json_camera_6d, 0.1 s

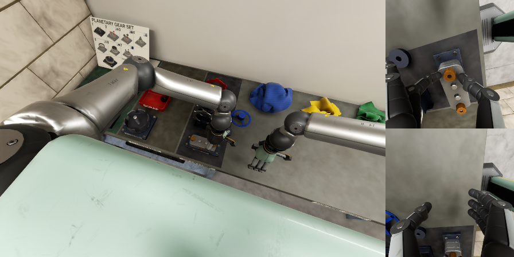R 305 143 720, 0 46 89, -32 84 -44, 73, tips 0 -46 145, 23 45 147, 0 45 147, -23 45 147. L 106 77 756, 1 47 88, -63 69 -36, 31, tips 0 25 145, 23 -101 131, 0 -24 146, -23 -102 129. Base. Head 19 62. Camera 1638, 0 -47 -88
{"right": {"position": [0.305, 0.143, 0.720], "rotation": [0.947, 0.285, -0.149, -0.322, 0.839, -0.440], "gripper": 0.073, "thumb": [0.000, -0.046, 0.145], "index": [0.023, 0.045, 0.147], "middle": [0.000, 0.045, 0.147], "ring": [-0.023, 0.045, 0.147]}, "left": {"position": [0.106, 0.077, 0.756], "rotation": [0.779, 0.550, -0.300, -0.627, 0.693, -0.356], "gripper": 0.031, "thumb": [0.000, 0.025, 0.145], "index": [0.023, -0.101, 0.131], "middle": [0.000, -0.024, 0.146], "ring": [-0.023, -0.102, 0.129]}, "base": [0.000, 0.000, 0.000], "head": [0.331, 1.083]}

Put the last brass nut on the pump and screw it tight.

{"right": {"position": [0.305, 0.143, 0.720], "rotation": [0.947, 0.285, -0.150, -0.322, 0.839, -0.440], "gripper": 0.074, "thumb": [0.000, -0.047, 0.145], "index": [0.023, 0.045, 0.147], "middle": [0.000, 0.045, 0.147], "ring": [-0.023, 0.045, 0.147]}, "left": {"position": [0.106, 0.077, 0.756], "rotation": [0.778, 0.552, -0.301, -0.628, 0.692, -0.356], "gripper": 0.026, "thumb": [0.000, 0.021, 0.145], "index": [0.023, -0.103, 0.129], "middle": [0.000, -0.020, 0.146], "ring": [-0.023, -0.103, 0.129]}, "base": [0.000, 0.000, 0.000], "head": [0.331, 1.083]}
